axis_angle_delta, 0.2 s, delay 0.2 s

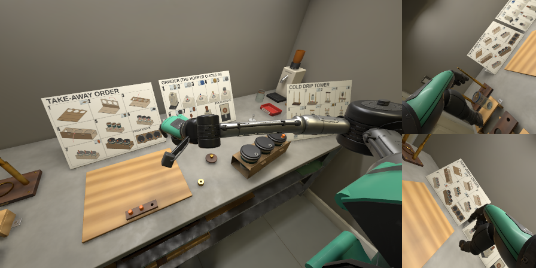R 505 -140 208, 39 -7 -92, 86 39 33, 32, tips 15 14 124, 16 79 125, 7 44 74, -10 40 66, -21 39 60. L 422 403 245, 47 3 -88, -83 35 -43, 96, tips 15 10 124, 21 -104 125, 4 -104 125, -12 -105 122, -28 -102 104. Base. Head -26 36. Camera 114 -39 573, 68 -36 -64, -44 -90 4

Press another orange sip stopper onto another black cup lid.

right position: -3.6 8.3 -4.8; rotation: 0.17 0.88 -0.45 9.1; gripper: 3.2; thumb: 0.0 0.1 0.0; middle: 0.0 0.0 0.0; ring: 0.0 0.0 -0.1; little: 0.0 0.0 0.0
left position: 0.0 0.0 0.0; rotation: -0.82 -0.39 -0.42 0.1; thumb: 0.0 0.0 0.0; index: 0.0 0.0 0.0; middle: 0.0 0.0 0.0; ring: 0.0 0.0 0.0; little: 0.0 -0.1 -0.1
base: 0.0 0.0 0.0
head: 0.1 0.0
